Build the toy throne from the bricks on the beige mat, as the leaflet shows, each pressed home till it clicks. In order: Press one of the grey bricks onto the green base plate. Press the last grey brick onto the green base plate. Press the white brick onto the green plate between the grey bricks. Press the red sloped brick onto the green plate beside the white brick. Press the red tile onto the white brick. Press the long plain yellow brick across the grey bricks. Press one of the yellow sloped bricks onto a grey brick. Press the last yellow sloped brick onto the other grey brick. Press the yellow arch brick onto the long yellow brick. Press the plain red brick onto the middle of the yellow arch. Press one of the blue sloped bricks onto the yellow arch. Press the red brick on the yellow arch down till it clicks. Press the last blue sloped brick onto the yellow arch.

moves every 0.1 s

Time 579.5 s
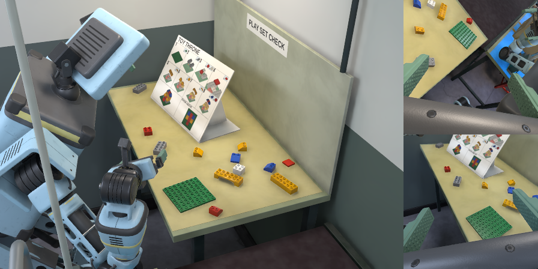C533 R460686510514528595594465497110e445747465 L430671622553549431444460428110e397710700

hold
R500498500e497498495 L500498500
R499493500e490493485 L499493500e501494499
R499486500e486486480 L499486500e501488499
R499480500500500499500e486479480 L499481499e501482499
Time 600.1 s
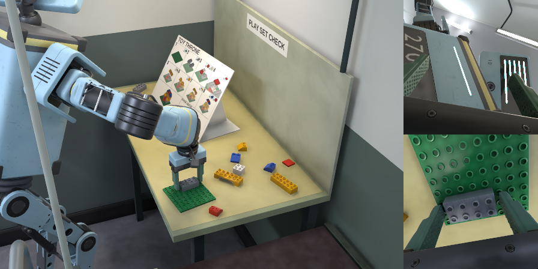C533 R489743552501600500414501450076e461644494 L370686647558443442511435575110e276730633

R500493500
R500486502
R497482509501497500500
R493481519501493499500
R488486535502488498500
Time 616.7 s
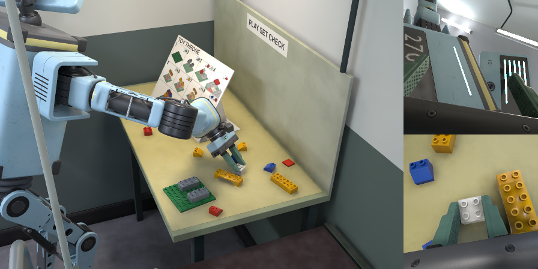C533 R533743573558572461445500417030e483667529 L370686647558443442511435575110e276730633

hold
hold
R500496500
R500490500
R498483499
R496476497500501500500
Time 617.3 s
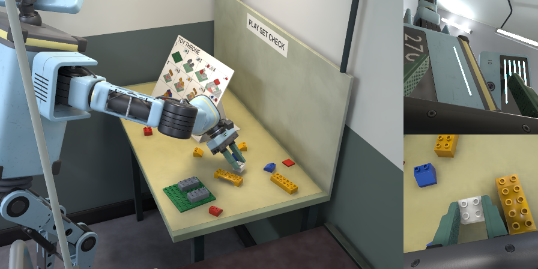C533 R533738573558572461445500417030e482666527 L370686647558443442511435575110e276730633

R487474490500504500500
R473479479500509500500
R463486473500512500500
R460492470499512500500
R459496470499512500500
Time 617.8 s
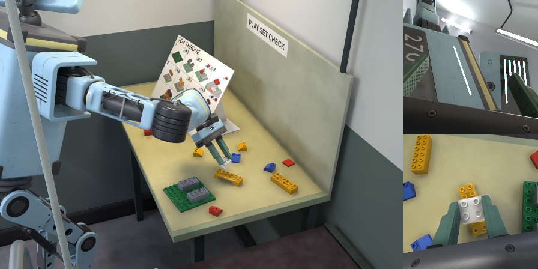C533 R520729564553572454434501425030e478662517 L370686647558443442511435575110e276730633

R459498470500513501500
R459501469500513501500
R458504469499513500500
R463506473499512500500
R472508479500509500500
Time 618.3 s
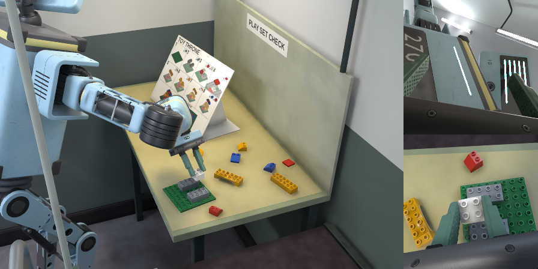C533 R496729546539572442417500444030e473660507 L370686646558443442511435575110e276730633

R481509486500506500500
R489509492
R495507497500501501500
hold
R500501500
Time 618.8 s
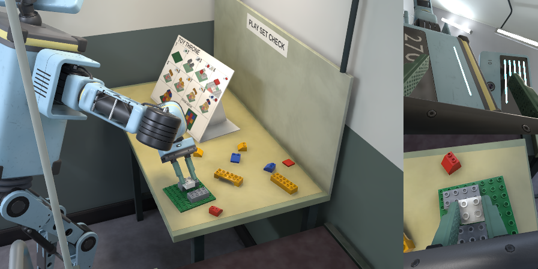C533 R490733542535572440414500449030e472660505 L370686647558443442511435575110e276730633

hold
hold
R501502500
R501504500500501499500
R501506500
R500507500500500500500
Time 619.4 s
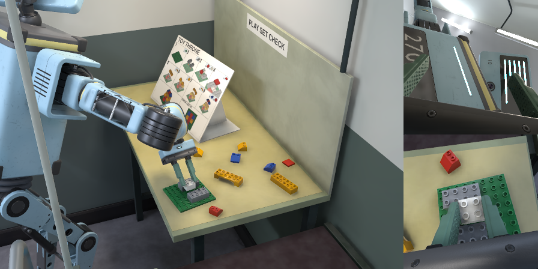C533 R490735542535572440414500450030e472661506 L370686647558443442511435575110e276730633

R500507500
R500506500
hold
R500501500
hold
hold
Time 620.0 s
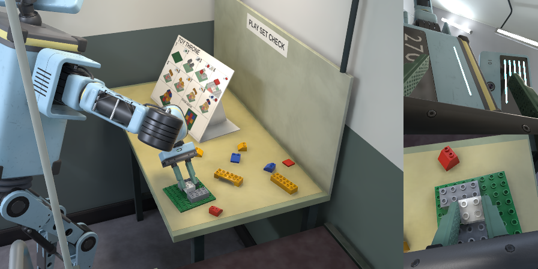C533 R490737542535572440414500449030e473661507 L370686647558443442511435575110e276730633

R500503500
R500507500
R501507500
R501505500
R500504500
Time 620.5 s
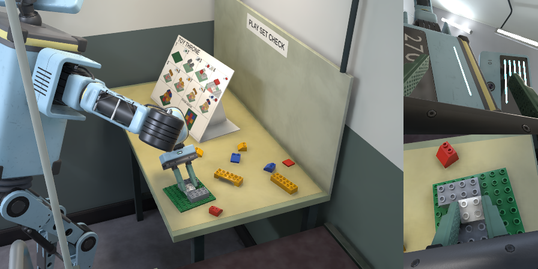C533 R490740542535572440414500449030e473662508 L370686647558443442511435575110e276730633

R499504500
hold
hold
R500505500
R500509500501500501500e503499505
R500510500e502500504
